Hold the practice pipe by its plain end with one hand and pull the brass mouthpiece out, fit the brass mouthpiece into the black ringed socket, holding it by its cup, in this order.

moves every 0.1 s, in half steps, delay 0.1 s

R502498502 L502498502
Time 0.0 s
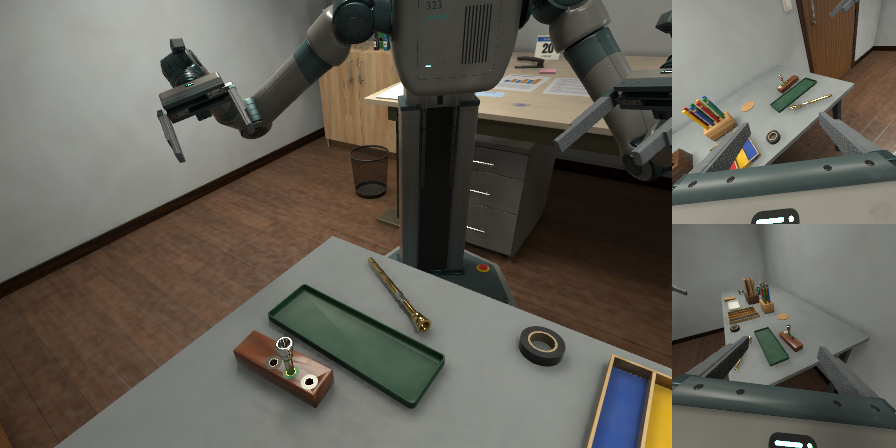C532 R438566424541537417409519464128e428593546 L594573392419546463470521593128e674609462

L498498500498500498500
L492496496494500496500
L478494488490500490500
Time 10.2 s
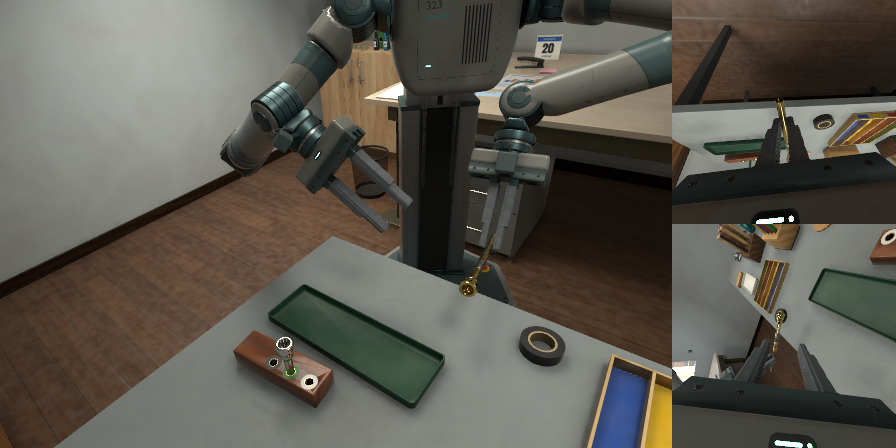C532 R519592386569562461441578519052e438593477 L561617394467578447585499447012e659530412

R611500456540508495500 L582480496492542504500e646498569
R603504460536508497500e596492402 L582482498494540506500e644508579
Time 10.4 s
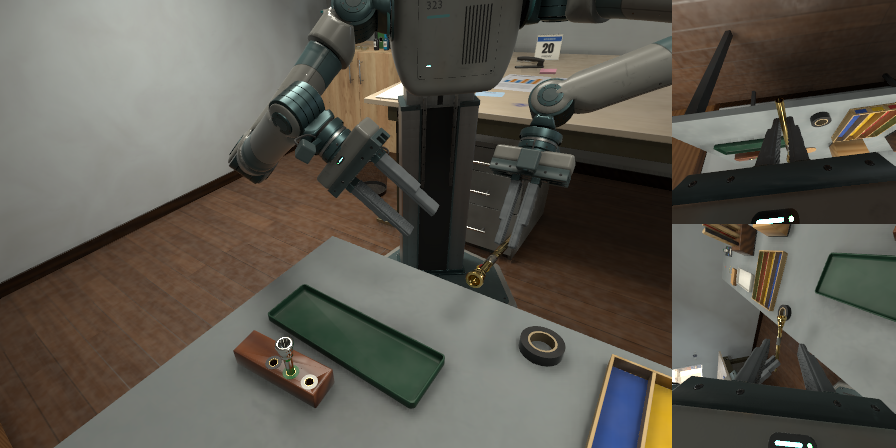C532 R529592382569564468443576530052e445592467 L568615393460577450577499436012e671528416

R587508468528508499500 L576484498494538506500e628510579
R569512476518506500500 L566486499494534506500e602500570
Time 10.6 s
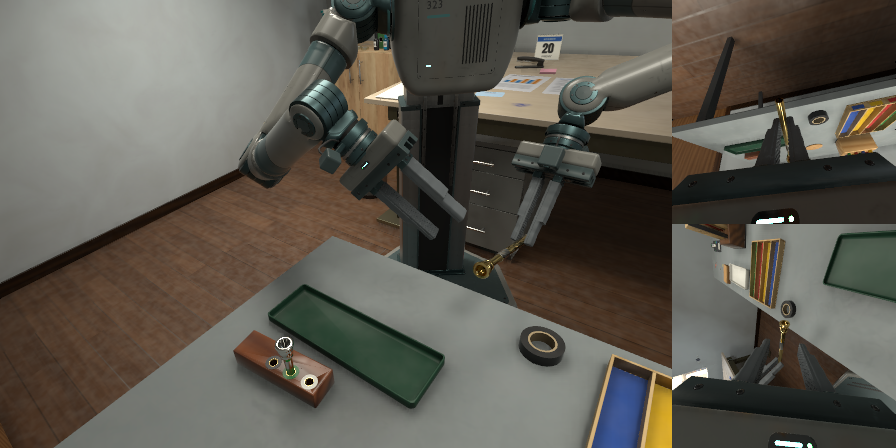C532 R538593378570567474445573540052e453591458 L575614393453576454569499427012e684528422

R544510485510504500500 L548486499494526504500e571496552
R524510491 L532488499496516502500e541496533
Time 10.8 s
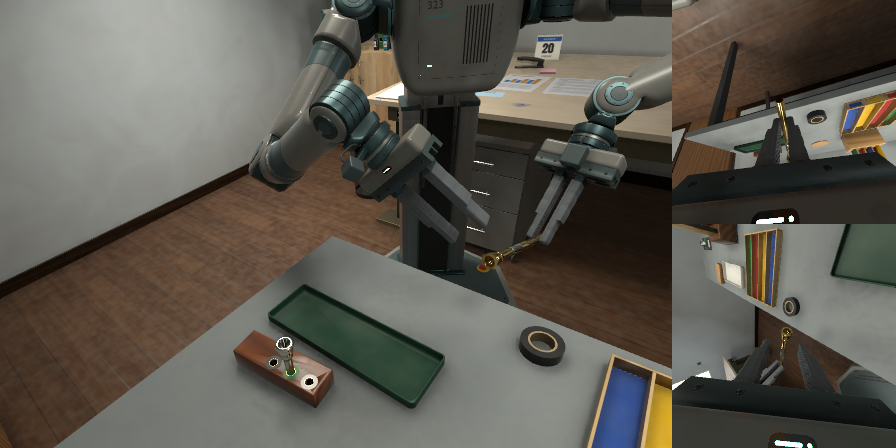C532 R545594376569569477446570546052e459591453 L581613393447574459560499420012e694528429

L516492500498508502500e524500519
R504504500
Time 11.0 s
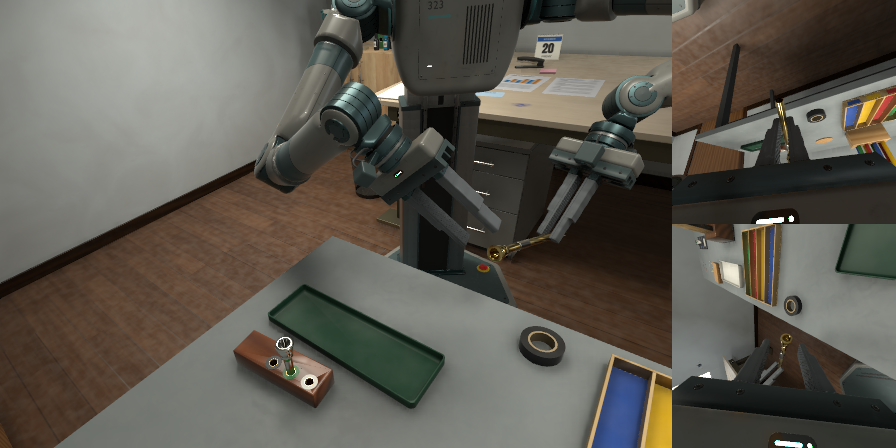C532 R548595375569569478446569548052e462592451 L585612393444573461555498417012e698527433

R500500502
hold
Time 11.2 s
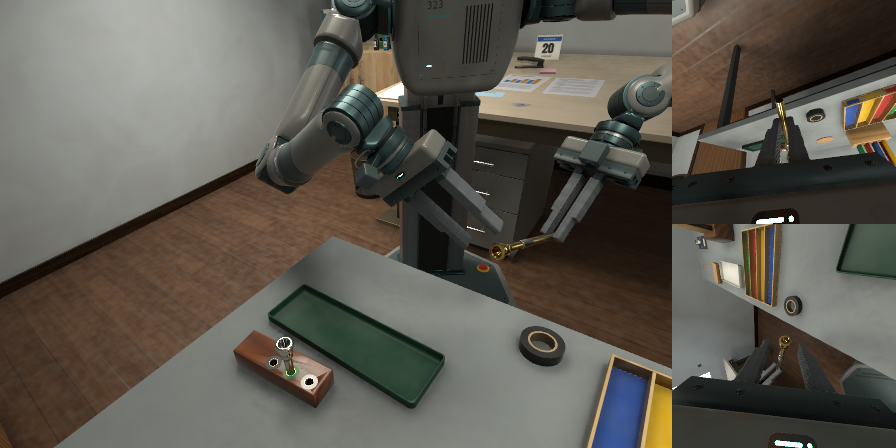C532 R548595374569569478446569548052e462592451 L585612392443573462554498416012e699527434

hold
hold
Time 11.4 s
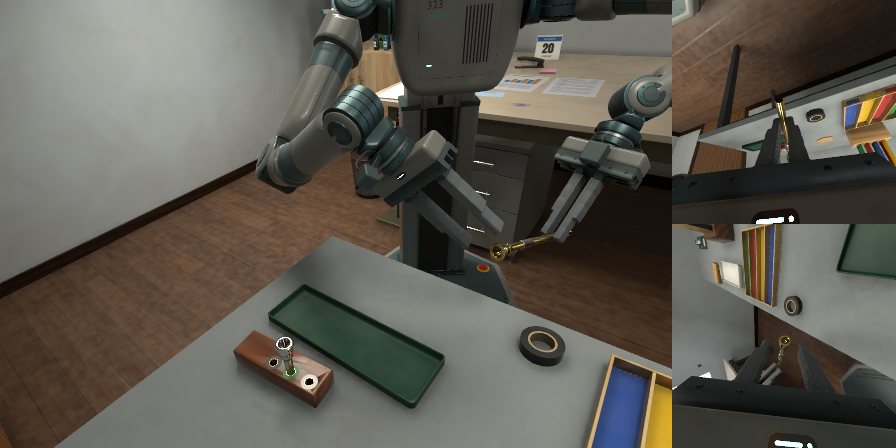C532 R548596374569569478446569548052e462592451 L585612392443573462554498416012e699528434

hold
L498498502
R498496504 L496498504
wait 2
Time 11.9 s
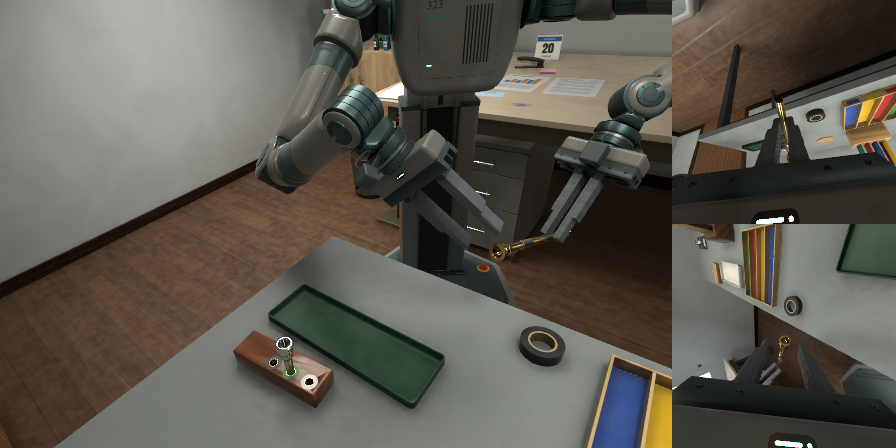C532 R548595374569569478446569548052e462592451 L585612392443573462554499416012e699528434

L498498502
hold
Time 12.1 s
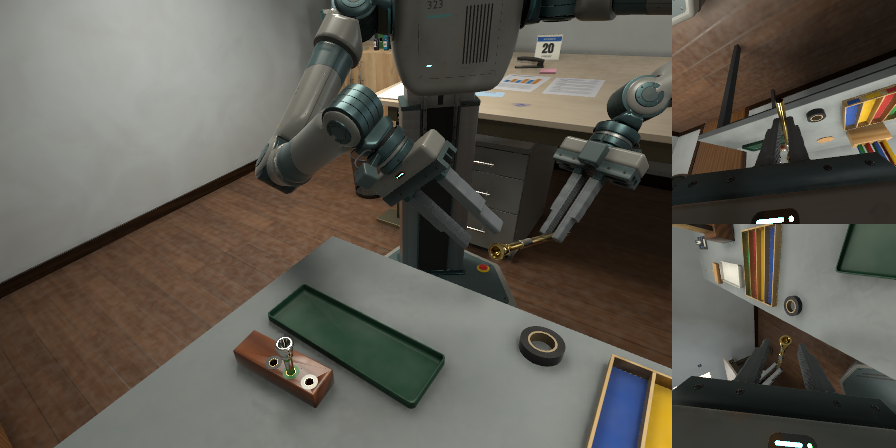C532 R548595374569569478446569548052e462592451 L585612393443573462554499416012e699528434

hold
R502502502
R506506500500500500490
